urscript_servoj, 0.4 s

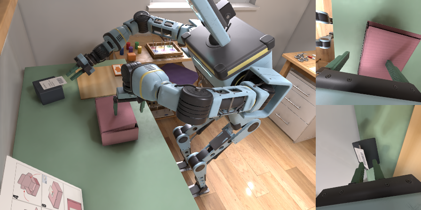R joints 127 51 -117 82 -140 12 -28, 745 -326 85, 84 26 -48, -46 -13 -88, 25. L joints 134 15 -103 92 -81 79 -17, 519 24 99, 5 -1 -100, 100 -3 5, 107. Torso joints 340. Base. Camera 709 716 760, -33 -69 -65, -93 35 10
servoj([2.2112, 0.8862, -2.0431, 1.4274, -2.4458, 0.2083, -0.4807]) # right
rq_move(197) # right
servoj([2.3315, 0.2671, -1.7934, 1.6034, -1.4199, 1.3733, -0.2957]) # left
rq_move(7) # left
set_torso([0.340])
set_base([0.000, 0.000, 0.0000])

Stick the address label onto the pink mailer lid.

servoj([2.2115, 0.8850, -2.0440, 1.4258, -2.4447, 0.2074, -0.4808]) # right
servoj([2.3044, 0.2628, -1.8074, 1.5992, -1.4370, 1.3566, -0.2944]) # left
set_base([0.000, 0.000, -0.0001])
